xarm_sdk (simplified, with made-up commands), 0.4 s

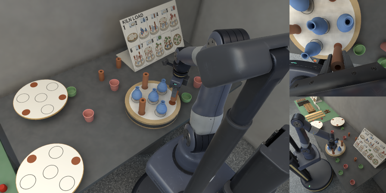R 330 -135 128, 0 0 -100, 47 -88 0, 30. Base. Camera -151 501 974, 48 -44 -75, -61 -79 7
arm.set_servo_cartesian([330.2, -135.1, 128.4, -179.9, -0.1, 28.1])
arm.set_gripper_position(230)
base.move(0.0, 0.0, 0.0)

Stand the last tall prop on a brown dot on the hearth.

arm.set_servo_cartesian([330.4, -134.7, 124.5, -179.9, -0.1, 28.1])
arm.set_gripper_position(184)
base.move(-0.1, 0.1, 0.0)
